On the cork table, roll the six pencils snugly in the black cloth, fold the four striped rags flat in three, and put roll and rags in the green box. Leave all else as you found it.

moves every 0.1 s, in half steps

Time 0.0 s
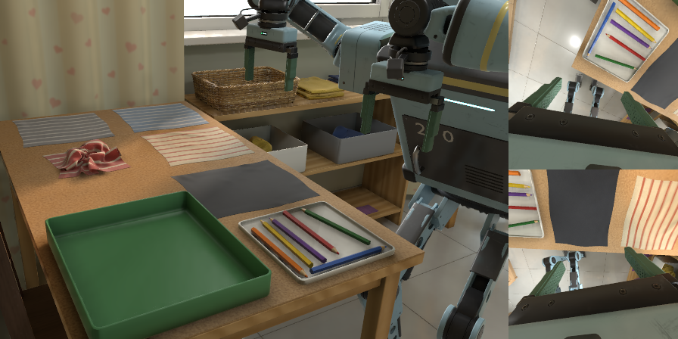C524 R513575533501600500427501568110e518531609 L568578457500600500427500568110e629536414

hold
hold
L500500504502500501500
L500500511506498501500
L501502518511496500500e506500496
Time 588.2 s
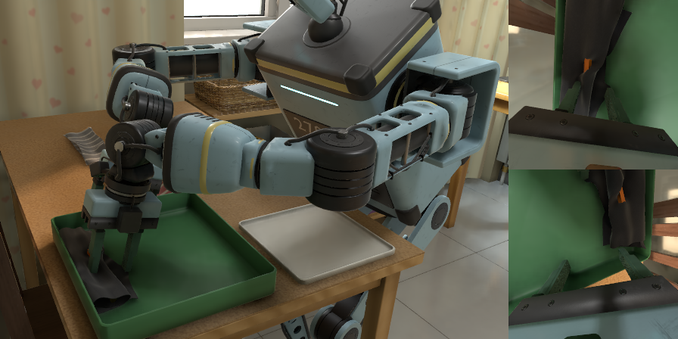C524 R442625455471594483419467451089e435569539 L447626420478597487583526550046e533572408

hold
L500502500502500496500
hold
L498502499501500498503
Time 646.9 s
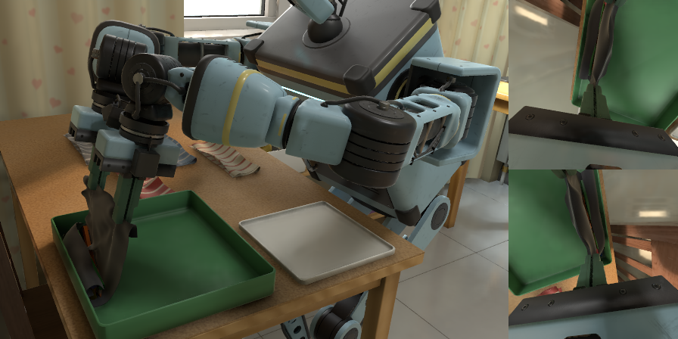C524 R438600440477596485418473450002e442557525 L455599413476596485582528549002e541559402

R510502507 L510502507501500498500
R520504513503500499500 L521504511
R524506515503500497500 L525504513503500497500
R523506512502500496500 L524506515
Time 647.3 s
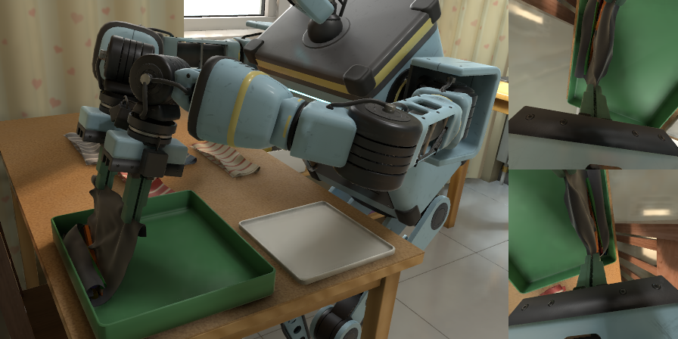C524 R442600443478597487417474450002e442558526 L459599415477596486583527550002e543560400

R522508514502500496500 L522508514502500495500
R522510514504500495500 L522510514502500495500
R522512514504500495500 L522512514502500495500
R523514512502500495500 L521514511502500495500
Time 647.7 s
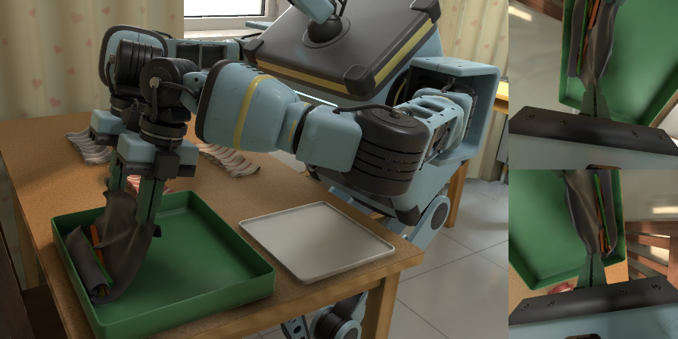C524 R446602445481597488417477449002e441559527 L463601418480597488583523550002e545561399

R521516511502500495500e496500509 L521516511504500495500
R519518512502500495500e497500507 L521518511504500495500
R519518511504500495500e498510505 L519518511502500495500
R519520511505500493500 L519520512503500493500
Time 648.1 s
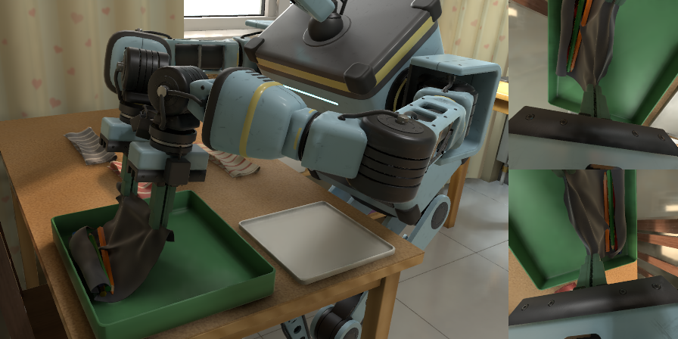C524 R450606448484598490416481449002e440560528 L467605420483598490584519551002e547562398

R518522510505500493500 L517522512505500493500
R516520509503500493500 L516520509505500493500
R516522509503500493500 L516522509503500493500
R514522508503500493500 L514522508503500493500
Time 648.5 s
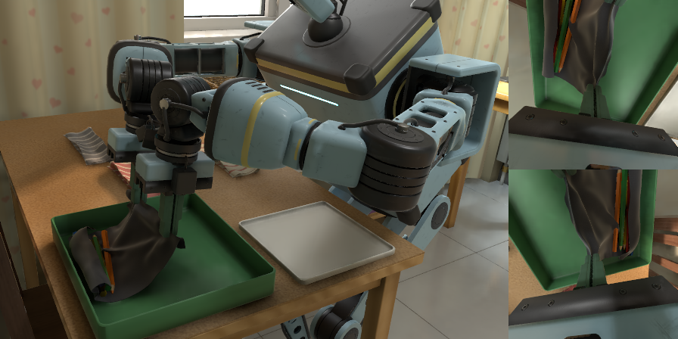C524 R455611450490599493415488449002e440564528 L471610423489599493585513551002e548565397

R512524507505500493500 L512524507505500493500
R512524507505500493500 L512524507505500493500e503506497
R512526507505500493500 L510524507503500493500
R510526507503500493500 L508524506502500495500
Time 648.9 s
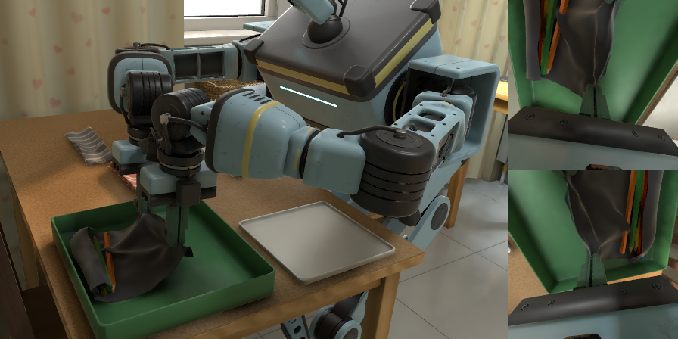C524 R457616452495600497415494448002e440568528 L474615424494600496585507551002e548567397

R507526505502500495500 L508528506505500493500
R507528503502500495500e501508498 L509528504505500493500
R507522503504500495500e502506501 L507522503
R505514502 L505514502502500496500
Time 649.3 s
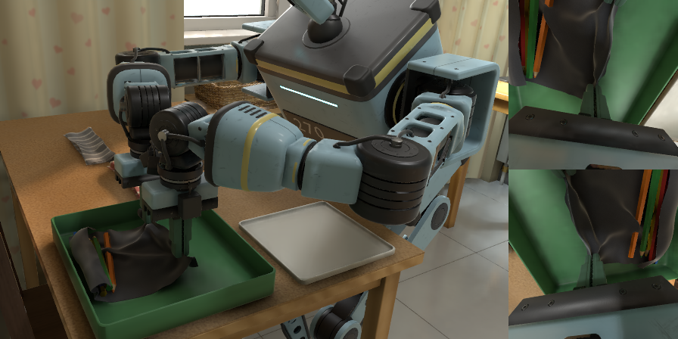C524 R459622453499600499414499448002e440570528 L476621425498600499586502552002e548570397

R502508501501500498500 L502506501
hold
L500500500
hold
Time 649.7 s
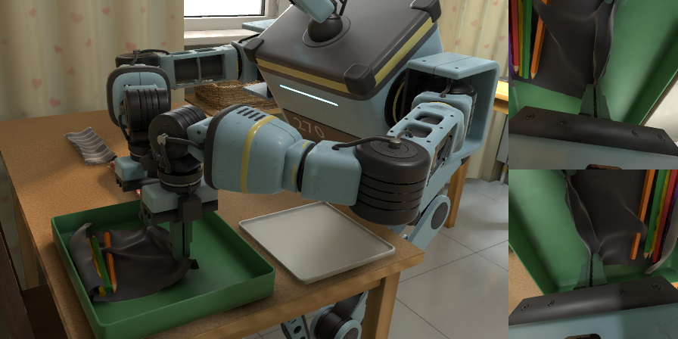C524 R459623453500600500414500448002e440571528 L476622425499600500586501552002e548570397

hold
hold
hold
hold
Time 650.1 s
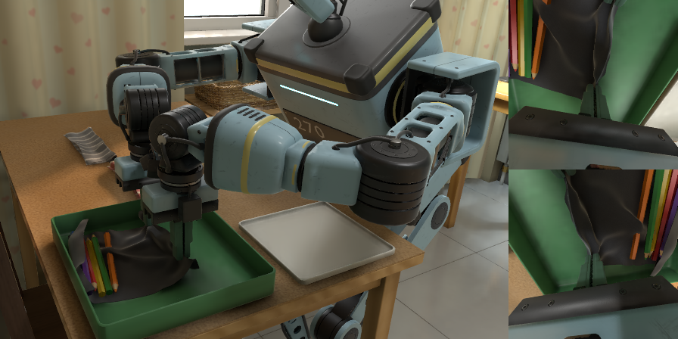C524 R459623453500600500414500448002e440571528 L476622425499600500586501552002e548570397

hold
hold
hold
hold
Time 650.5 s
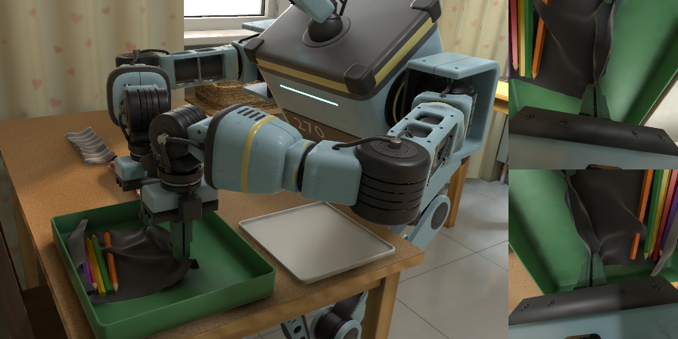C524 R459623453500600500414500448002e440571528 L476622425499600500586501552002e548570397

hold
hold
hold
hold
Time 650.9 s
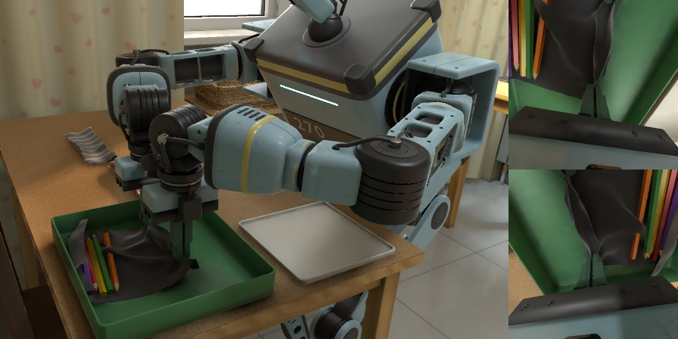C524 R459623453500600500414500448002e440571528 L476622425499600500586501552002e548570397

hold
hold
hold
hold
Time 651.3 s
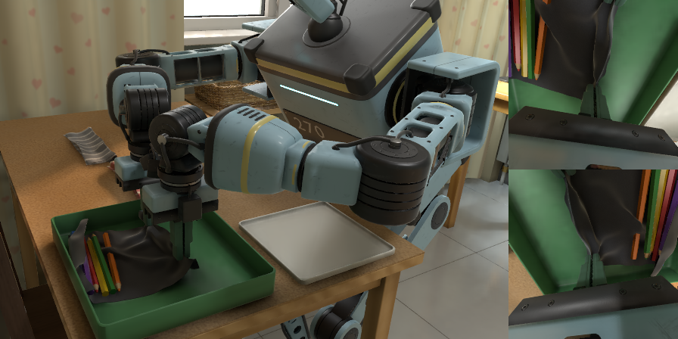C524 R459623453500600500414500448002e440571528 L476622425499600500586501552002e548570397

hold
hold
hold
hold
